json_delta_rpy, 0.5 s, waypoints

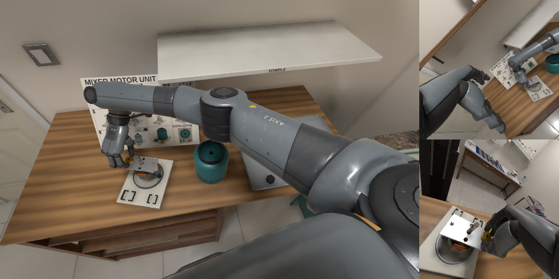R 526 130 1028, 0 0 -100, -78 62 0, 22, tips 17 26 123, 25 65 124, 6 64 124, -13 40 66. L 389 331 1486, 0 1 -100, -94 34 0, 96, tips 17 13 122, 29 -106 123, 6 -107 125, -18 -107 121. Base. Head -20 54. Camera 119 -22 1590, 56 -20 -80, -34 -94 0

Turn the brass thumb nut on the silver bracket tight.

{"right": {"position": {"x": 0.8, "y": -2.6, "z": -0.8}, "rotation": {"roll": -0.2, "pitch": -0.2, "yaw": -30.2}, "grip": 0.11, "thumb": {"thumb_x": 1.0, "thumb_y": 7.6, "thumb_z": -1.4}, "index": {"index_x": 0.1, "index_y": -2.0, "index_z": -0.2}, "middle": {"middle_x": 0.0, "middle_y": -2.0, "middle_z": -0.4}, "ring": {"ring_x": 0.0, "ring_y": -0.3, "ring_z": -1.8}}, "left": {"position": {"x": 0.4, "y": -1.9, "z": 0.3}}}
